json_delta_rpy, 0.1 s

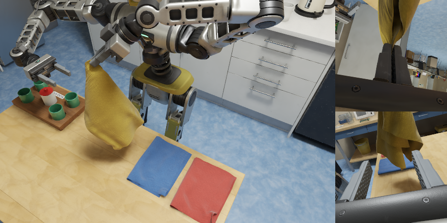R 369 -187 1090, 0 100 -9, 100 0 0, 60. L 388 41 1260, 43 -62 -66, 80 59 -4, 3. Base. Camera 807 524 1691, -60 -35 -72, -51 86 1

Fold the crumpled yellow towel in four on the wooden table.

{"left": {"position": {"x": 0.6, "y": -0.2, "z": 0.5}, "rotation": {"roll": 0.7, "pitch": 0.6, "yaw": 4.1}, "grip": 0.00}}
